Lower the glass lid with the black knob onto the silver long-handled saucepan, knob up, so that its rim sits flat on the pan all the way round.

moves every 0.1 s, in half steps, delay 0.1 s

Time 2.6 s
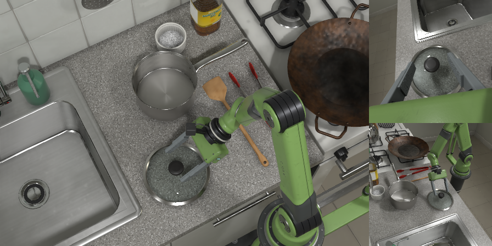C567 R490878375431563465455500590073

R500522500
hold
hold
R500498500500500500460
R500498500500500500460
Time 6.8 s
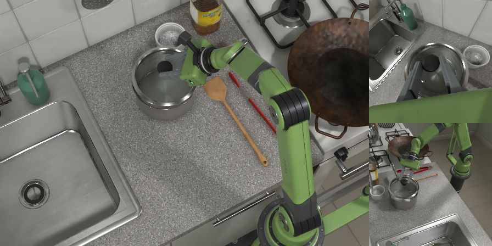C567 R482856435426563521527500596040

R498524500
R500518500
R500510500
hold
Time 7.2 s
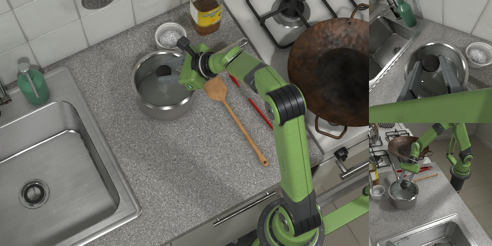C567 R482860435425563521527500596040

R502504500
hold
hold
R502504500500500500513
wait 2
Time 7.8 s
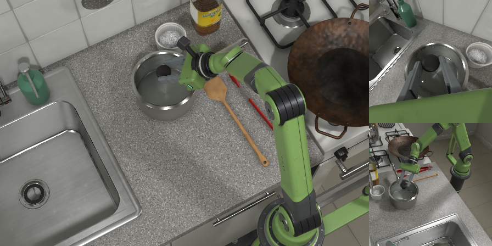C567 R482860435425563521527500596043

hold
R502492498500500500540
R508476496500500500540
R520450494500500500540
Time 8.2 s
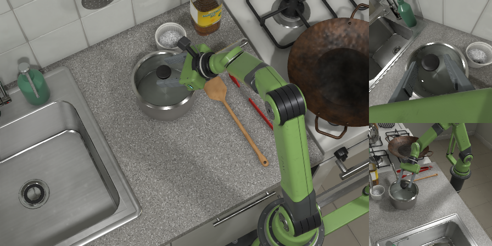C567 R482860435425563521527500596066

R536426491500500500531
R548414487
R554418485
R548434485
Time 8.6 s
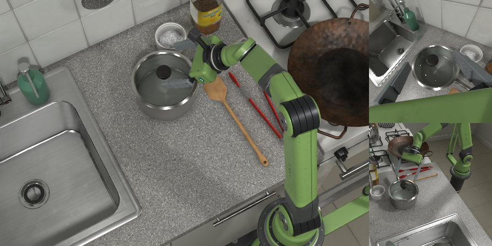C567 R490845433425563521527500596104

R536456489
R522474493
hold
hold
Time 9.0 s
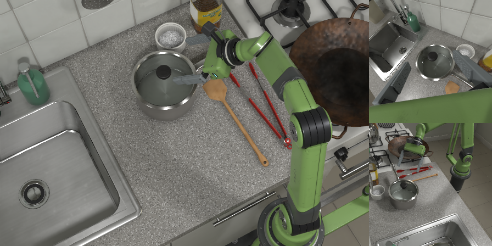C567 R496837431425563521527500596104

hold
hold
hold
hold
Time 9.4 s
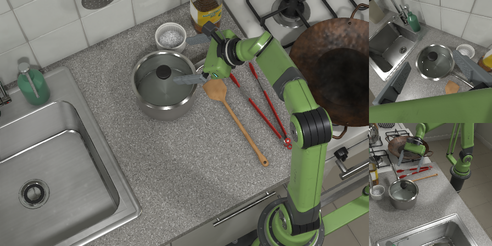C567 R496837431425563521527500596104

hold
hold
hold
hold
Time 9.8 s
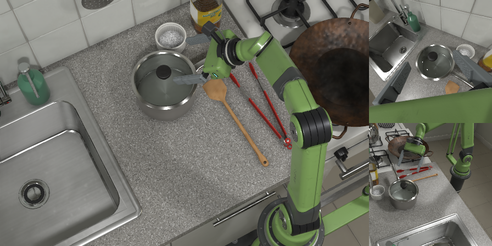C567 R496837431425563521527500596104

done
